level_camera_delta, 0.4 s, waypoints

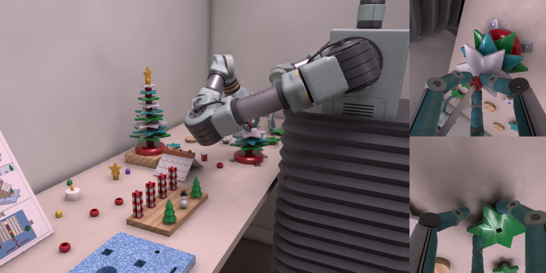R 332 432 1512, 1 100 -3, 35 -3 -94, 53, tips 0 -23 147, 35 20 147, -35 20 147. L 160 325 1163, 44 87 23, -72 50 -49, 17, tips 0 13 145, 15 -9 146, -15 -11 146. Base. Camera 455, 0 30 95, 100 -1 0

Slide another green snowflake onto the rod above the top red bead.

R500500500500500500494t500508500i500500500m500500500 L501503500500500500485t500497499i486501494m510510494 B500500500
